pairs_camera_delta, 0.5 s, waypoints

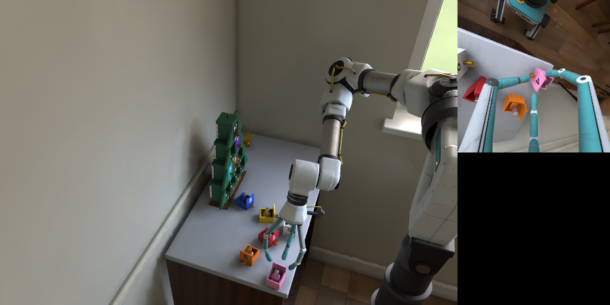R 167 331 1274, -16 93 34, -43 25 -87, 48, tips 0 -15 200, 33 18 200, -32 19 200. Base. Camera 1912, -1 -77 -64

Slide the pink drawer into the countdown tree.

position x=-4 y=+30 z=+13 rotation rx=+0.0 ry=-0.1 rz=+0.1 thumb thumb_x=+0 thumb_y=-1 thumb_z=+0 index index_x=+0 index_y=+0 index_z=+0 middle middle_x=+0 middle_y=+0 middle_z=+0 | base forward=+0 left=+0 turn_left=+0.0
